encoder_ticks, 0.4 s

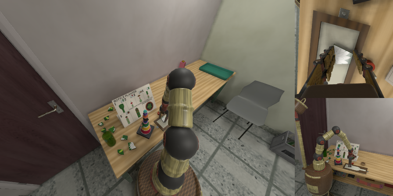R joints 47 14 36 102 1 29 -153, 368 -354 36, 0 1 -100, 96 27 1, 49. Torso joints 176. Base. Camera 38 134 891, 54 -46 -70, -64 -77 0
2579,2204,2457,3203,2059,2374,308,49,176,0,0,2048

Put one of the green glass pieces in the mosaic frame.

2579,2203,2457,3204,2059,2375,308,64,176,0,0,2048
